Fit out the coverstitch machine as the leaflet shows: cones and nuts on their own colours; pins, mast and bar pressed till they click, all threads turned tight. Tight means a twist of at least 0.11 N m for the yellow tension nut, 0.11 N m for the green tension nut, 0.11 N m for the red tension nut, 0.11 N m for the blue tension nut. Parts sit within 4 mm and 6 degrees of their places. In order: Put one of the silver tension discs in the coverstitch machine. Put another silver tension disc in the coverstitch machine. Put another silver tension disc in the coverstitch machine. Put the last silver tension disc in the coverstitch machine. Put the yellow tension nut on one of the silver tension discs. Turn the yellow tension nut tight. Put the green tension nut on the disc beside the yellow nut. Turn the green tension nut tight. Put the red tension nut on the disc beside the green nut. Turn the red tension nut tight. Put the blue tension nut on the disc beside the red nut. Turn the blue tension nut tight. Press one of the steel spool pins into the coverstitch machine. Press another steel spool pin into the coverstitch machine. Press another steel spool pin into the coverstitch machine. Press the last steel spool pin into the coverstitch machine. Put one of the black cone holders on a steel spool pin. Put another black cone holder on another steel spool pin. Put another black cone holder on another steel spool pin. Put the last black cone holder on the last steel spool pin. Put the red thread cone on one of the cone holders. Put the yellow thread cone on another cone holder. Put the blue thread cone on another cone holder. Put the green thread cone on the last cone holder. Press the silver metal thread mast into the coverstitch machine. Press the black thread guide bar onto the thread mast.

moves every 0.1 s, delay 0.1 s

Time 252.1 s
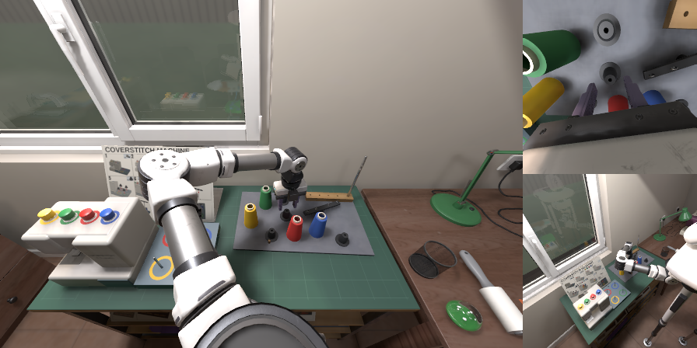C542 R524645369500600500597500523049e452562322 E500542

R500526500
R500520499
R500512499
R500505500
hold
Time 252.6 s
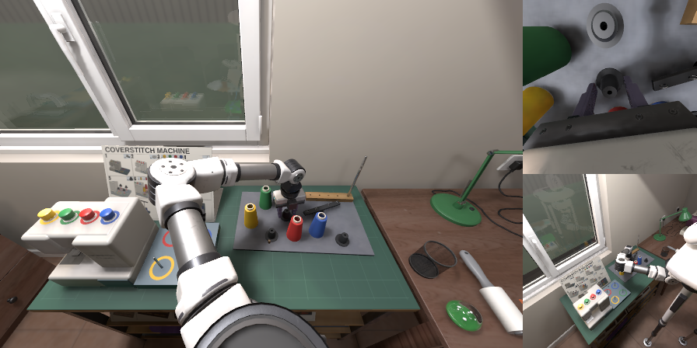C542 R525656368500600500597500523049e453568324 E500542

hold
R500500500500500500493
hold
hold
R500500500500500500493
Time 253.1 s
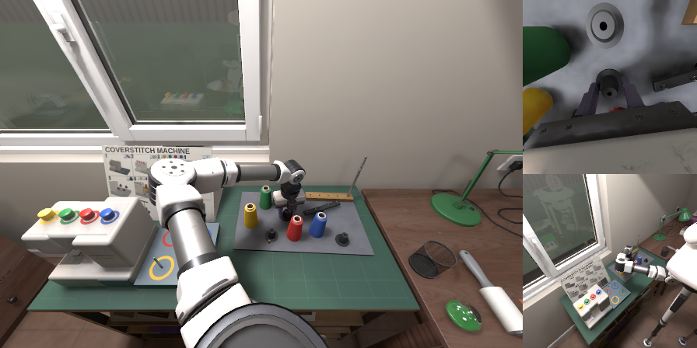C542 R525656368500600500597500523042e453568324 E500542

hold
R500500500500500500493
hold
R500500500500500500493
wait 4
R500489500
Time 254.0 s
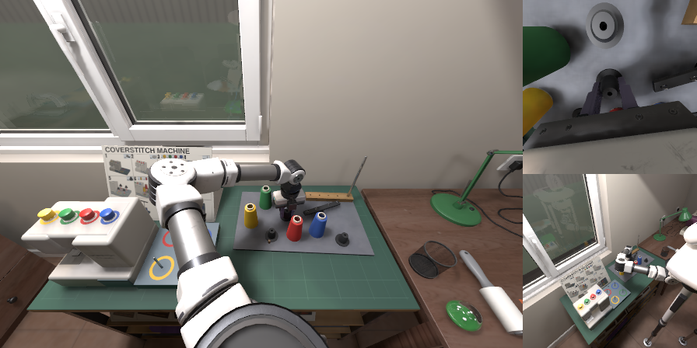C542 R525656368500600500597500523030e453568324 E500542

R499476500500499500500
R495463499500498500500
R491457497500496500500
R483455495500495500500
R475457493499493500500
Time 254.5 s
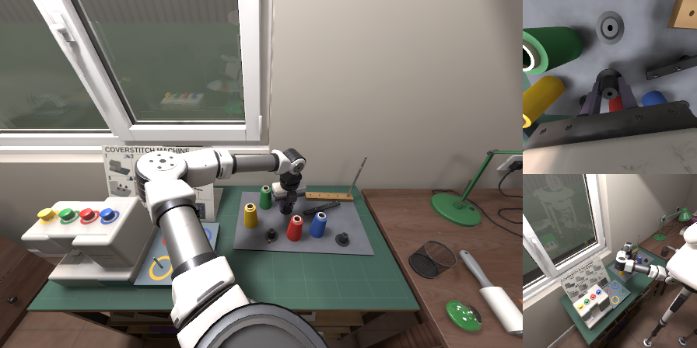C542 R523642368500600501597500526030e450560321 E500542

R466462492499491500500
R460468490499491500500
R456475488500490500500
R454481487500488500500
R451486487500488500500
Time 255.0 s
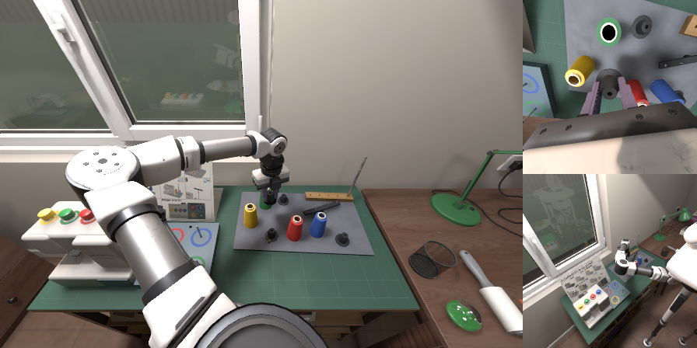C542 R505624363500600500591500541030e437549306 E500542

R450490487499488500500
R449494487499487500500e474508462
R449496487500486501500e476513463
R449499486500486501500e480508462
R450500486500487500500e485501463
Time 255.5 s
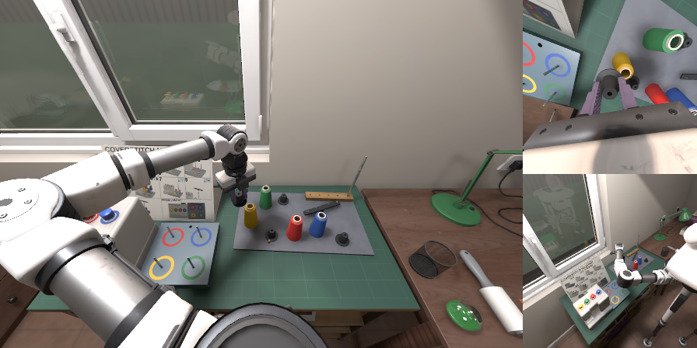C542 R478618355500600500579500561030e423549285 E500542

R450502487500487500500
R449504487500487500500
R449507487499488500500
R450508486499489500500
R450509487500491501500
